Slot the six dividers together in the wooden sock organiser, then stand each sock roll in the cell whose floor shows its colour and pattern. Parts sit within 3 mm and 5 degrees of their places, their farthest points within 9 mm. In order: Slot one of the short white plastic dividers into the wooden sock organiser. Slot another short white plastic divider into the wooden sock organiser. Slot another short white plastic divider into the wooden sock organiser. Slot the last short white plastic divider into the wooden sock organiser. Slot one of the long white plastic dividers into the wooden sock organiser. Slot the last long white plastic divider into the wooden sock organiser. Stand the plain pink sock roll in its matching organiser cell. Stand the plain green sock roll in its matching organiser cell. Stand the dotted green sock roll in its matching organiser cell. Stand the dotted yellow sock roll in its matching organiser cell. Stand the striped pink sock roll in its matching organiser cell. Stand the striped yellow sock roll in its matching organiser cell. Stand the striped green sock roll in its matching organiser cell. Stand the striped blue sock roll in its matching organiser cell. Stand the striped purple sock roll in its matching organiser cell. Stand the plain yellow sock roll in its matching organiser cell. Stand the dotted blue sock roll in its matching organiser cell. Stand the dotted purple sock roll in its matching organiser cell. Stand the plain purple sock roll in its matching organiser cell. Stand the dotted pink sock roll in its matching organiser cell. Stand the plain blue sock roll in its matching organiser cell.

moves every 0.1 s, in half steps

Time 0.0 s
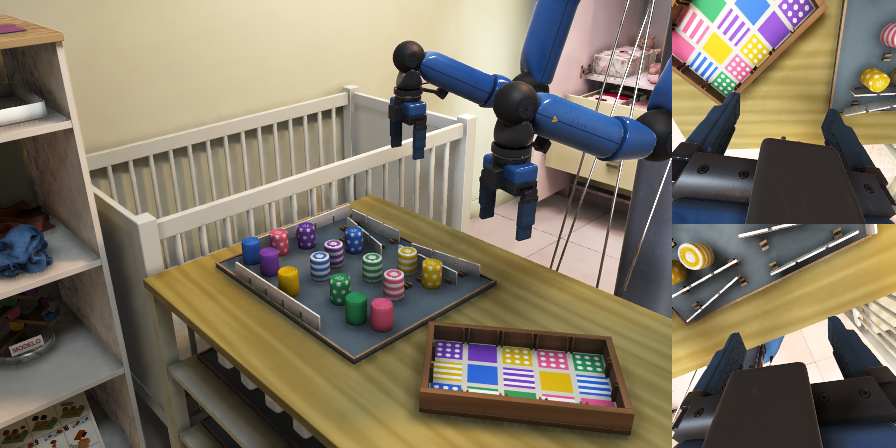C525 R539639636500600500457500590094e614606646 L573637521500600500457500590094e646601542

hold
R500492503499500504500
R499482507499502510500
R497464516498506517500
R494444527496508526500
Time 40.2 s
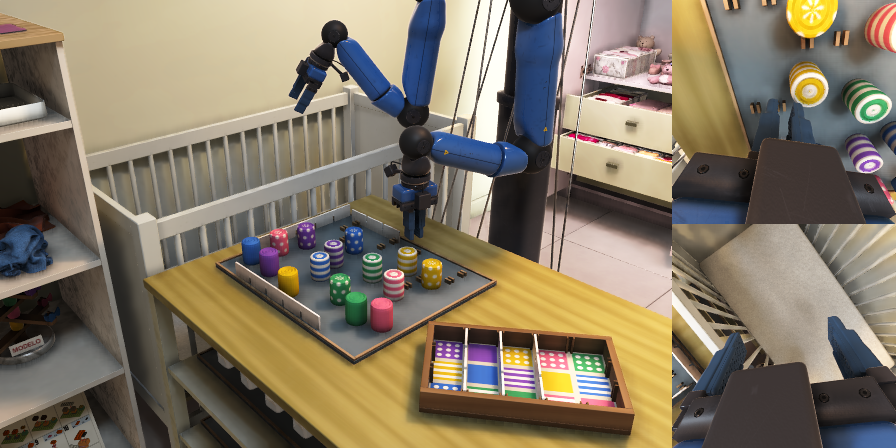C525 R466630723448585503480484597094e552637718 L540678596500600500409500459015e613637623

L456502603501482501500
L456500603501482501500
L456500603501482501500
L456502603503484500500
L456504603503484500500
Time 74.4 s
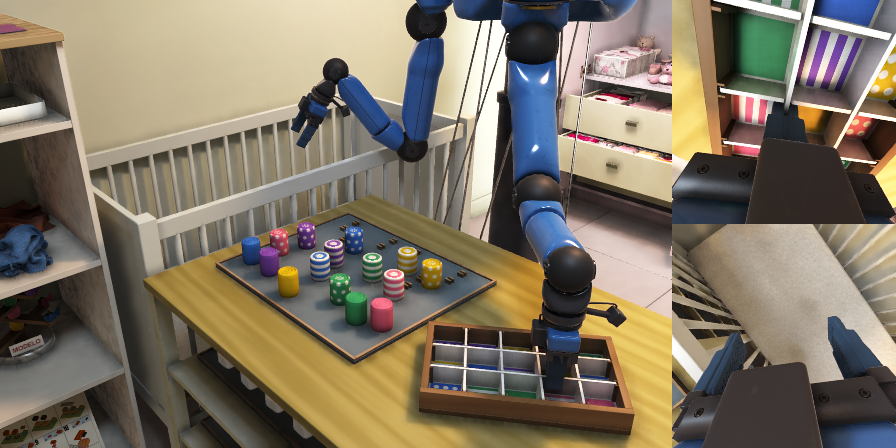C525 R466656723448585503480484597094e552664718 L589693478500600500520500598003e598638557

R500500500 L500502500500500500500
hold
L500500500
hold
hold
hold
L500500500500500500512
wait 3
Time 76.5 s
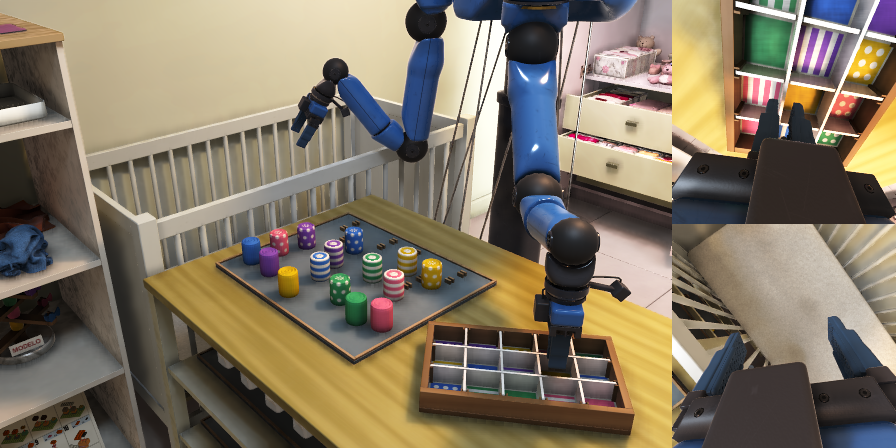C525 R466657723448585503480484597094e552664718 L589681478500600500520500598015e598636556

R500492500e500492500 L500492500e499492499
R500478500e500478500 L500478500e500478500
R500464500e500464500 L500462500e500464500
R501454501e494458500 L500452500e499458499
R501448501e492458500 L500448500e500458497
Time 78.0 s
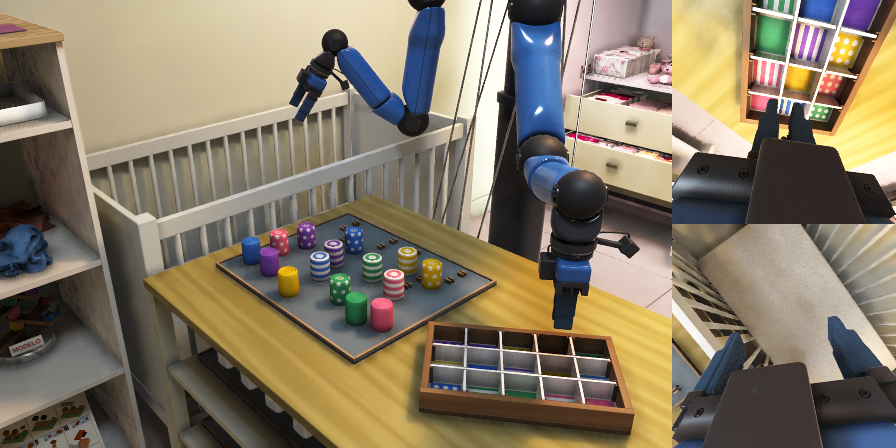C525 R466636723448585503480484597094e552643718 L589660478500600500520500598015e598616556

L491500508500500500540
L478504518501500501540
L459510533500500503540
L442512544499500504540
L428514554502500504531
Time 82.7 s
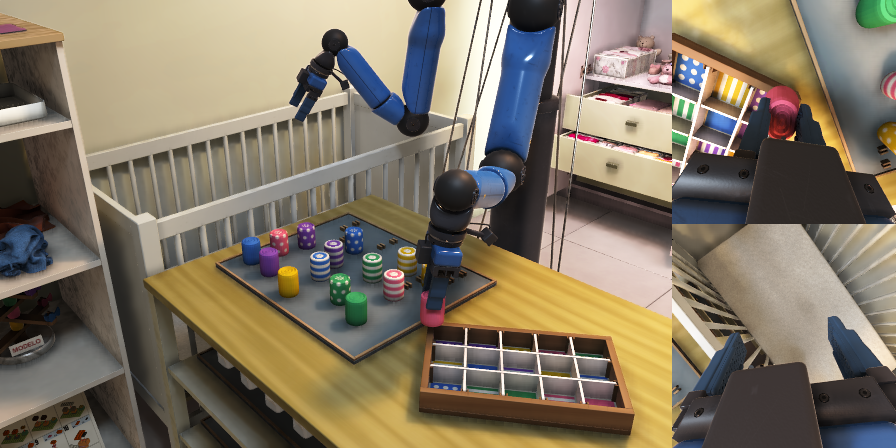C525 R466636723448585503480484597094e552643718 L542673514484599499490500599031e587633583

L584500439499466499500
L583500437500466500500
L584500436500466500500
L584498436499466499500
L583500437499466499500
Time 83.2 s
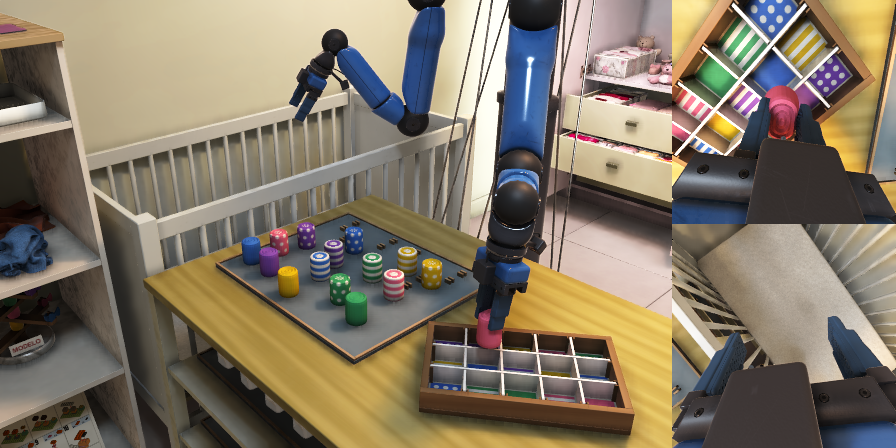C525 R466636723448585503480484597094e552643718 L563673498486599494461500592031e594631575

L583498437500466500500
L584498439500466500500
L586498437499466499500
L586500437499466499500
L583500437500468500500
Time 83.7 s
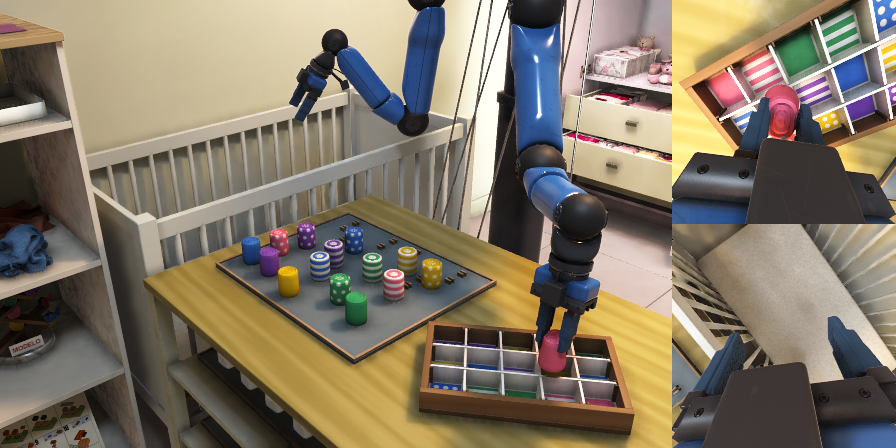C525 R466636723448585503480484597094e552643718 L589673478489599489431500572031e602623563

L577504440500476500500
L569508449499484499500
L548510465
L526510480
L509506492
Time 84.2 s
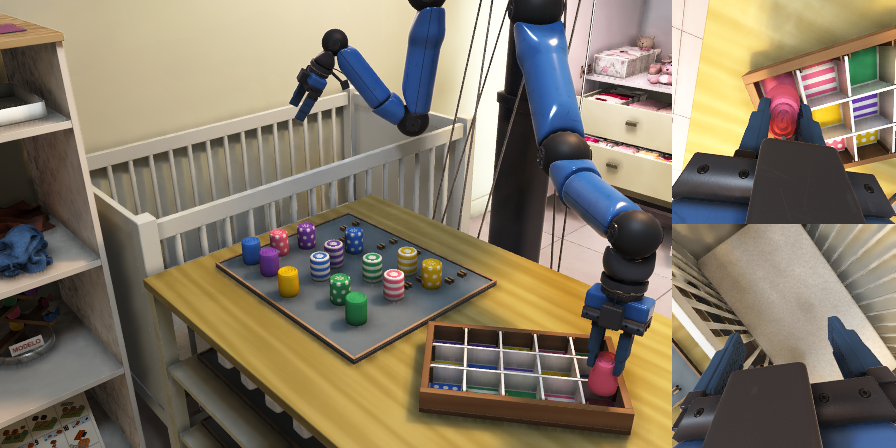C525 R466636723448585503480484597094e552643718 L605675466491599488422500562031e608613553

L503502500500500500500
hold
hold
L499514499
L499528499
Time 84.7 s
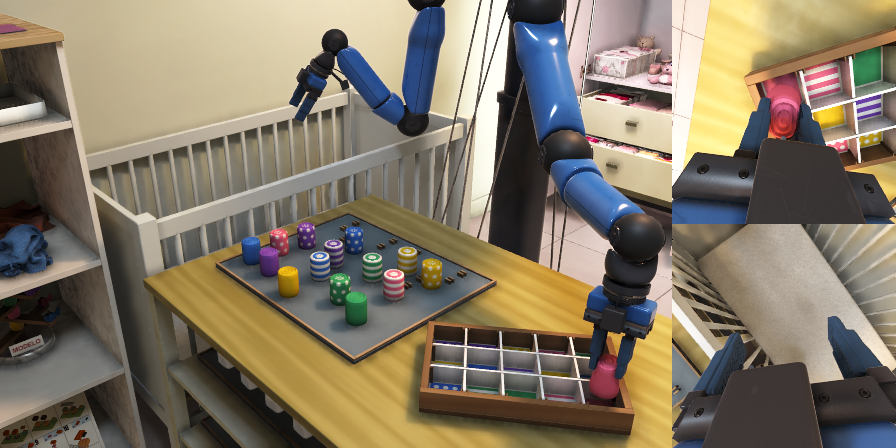C525 R466636723448585503480484597094e552643718 L605677466491599488422500562031e608613552

L499536501
L499540501
L500532500
L500518500500500500513
L500508500
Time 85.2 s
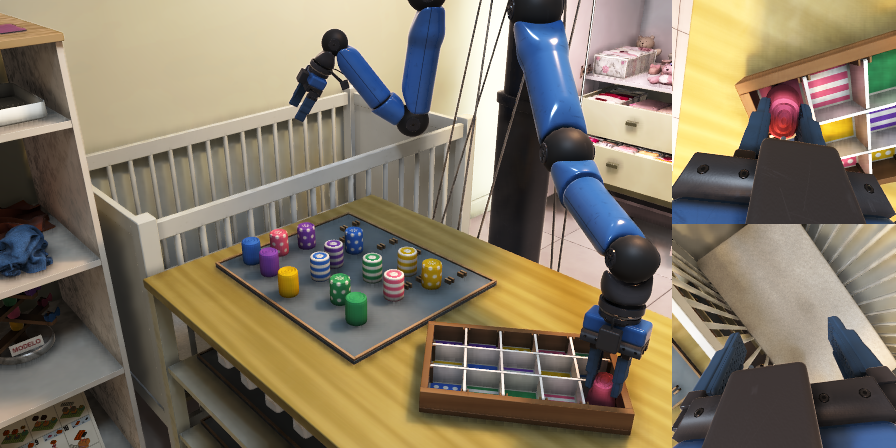C525 R466636723448585503480484597094e552643718 L605686466491599488422500562031e608611551

L500504500
hold
hold
hold
hold
hold
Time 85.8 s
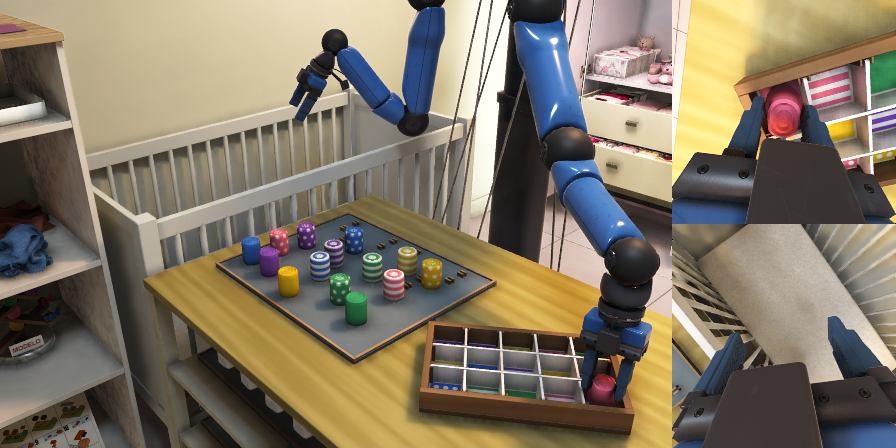C525 R466636723448585503480484597094e552643718 L605687466491599488422500562044e608611550

L501486501
L501470501
L499456501
L492450506
L470460522
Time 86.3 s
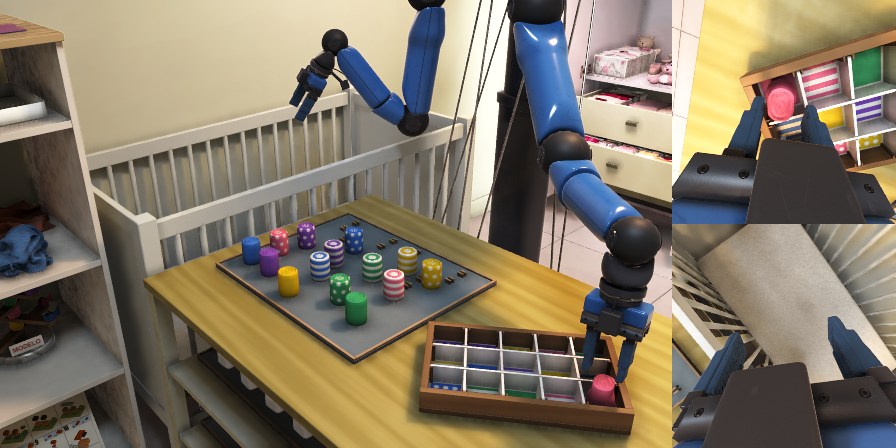C525 R466636723448585503480484597094e552643718 L604676467491599488422500562044e608613553

L447474538500500500518
L427490552
L417498560
L416500561
L417500560
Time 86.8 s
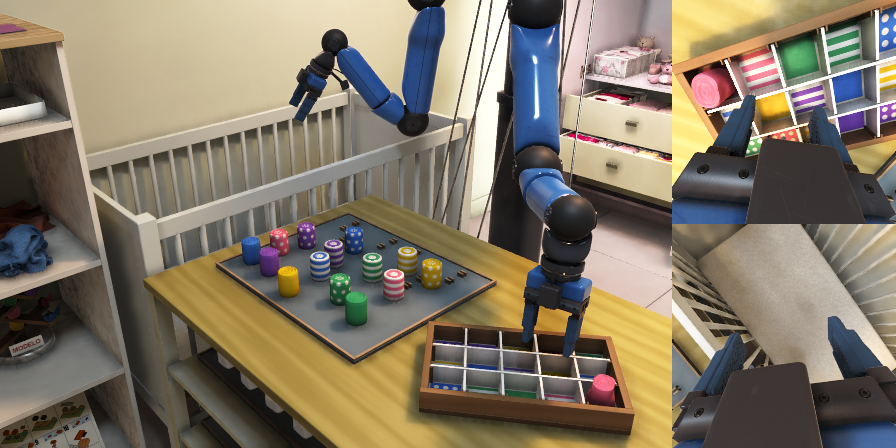C525 R465636723448585503480484597094e552643718 L582674482491599488422501562062e600625566

L417502560
L416502561
L417500560
L417500560
L416500561
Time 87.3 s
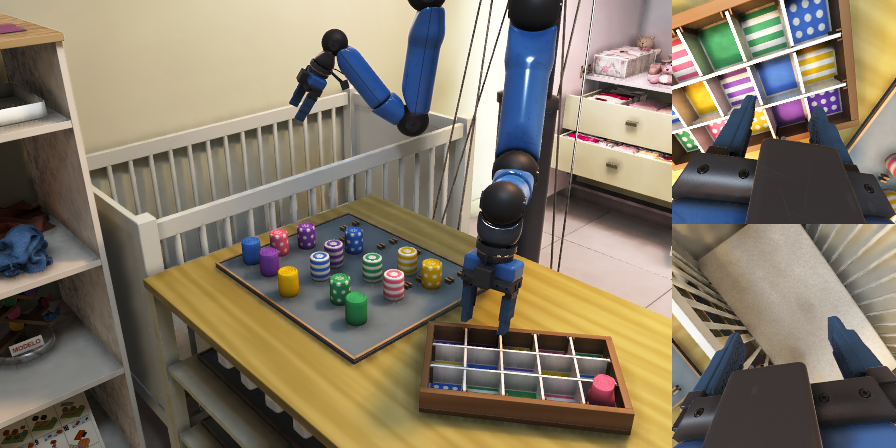C525 R466636723448585503480484597094e552643718 L559674499491599488422501562062e592632579

L417500560
L416500559
L417500560
L417500560
L417500560
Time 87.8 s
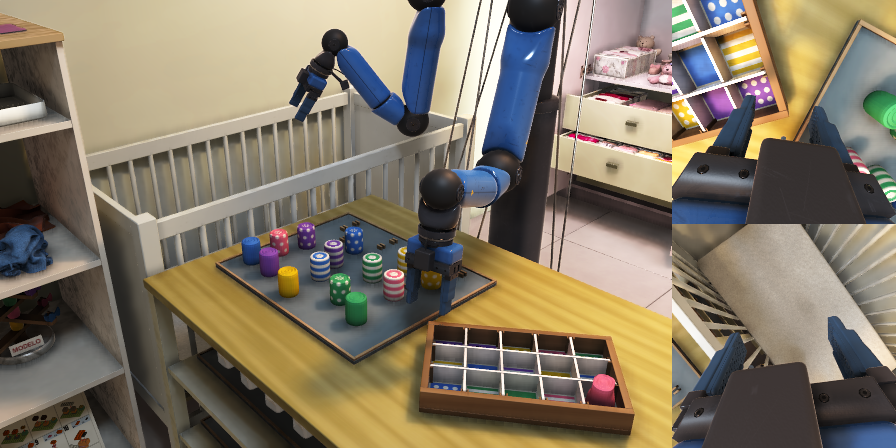C525 R466636723448585503480484597094e552643718 L536674516491599488422501562062e585635587

L417500560
L417500560
L416500561
L417504560
L424510555
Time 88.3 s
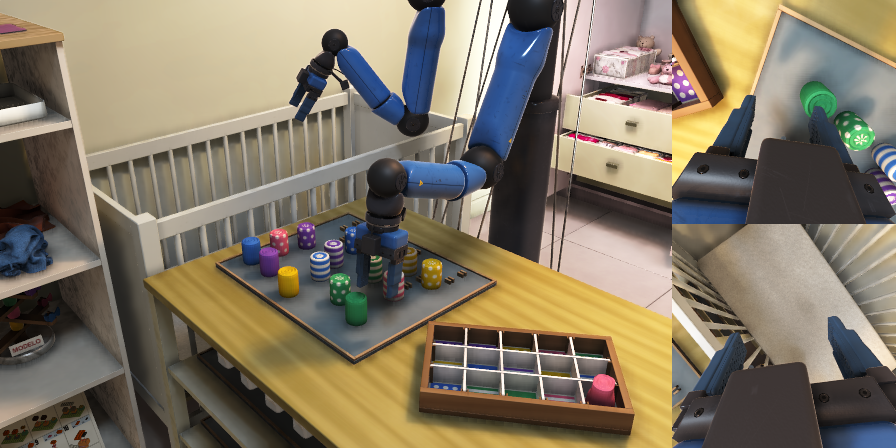C525 R466636723448585503480484597094e552643718 L512675533491599488422501562062e576634592

L433514548
L455518532
L478520515
L493512505
hold
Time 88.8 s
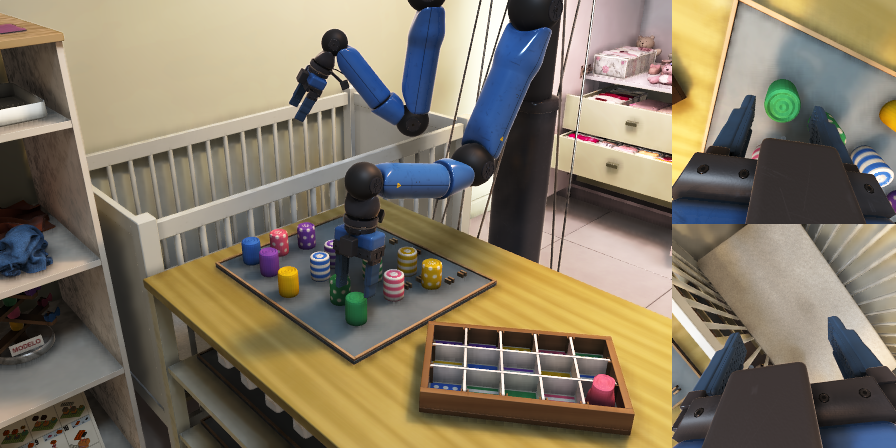C525 R466636723448585503480484597094e552643718 L504679539491599488422500562062e572633594

hold
hold
L500520500
L500538500
L503540500
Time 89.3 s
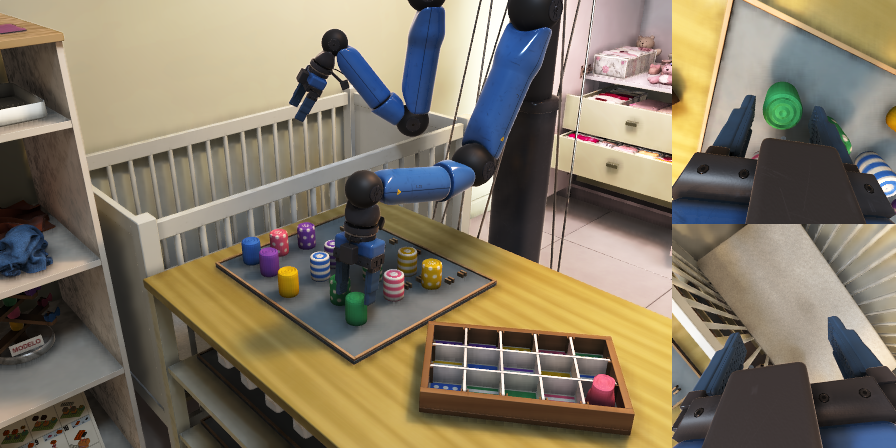C525 R466636723448585503480484597094e552643718 L504685539491599488422500562062e572633595

L501532499500500500469
L500518500
L500506500
hold
hold
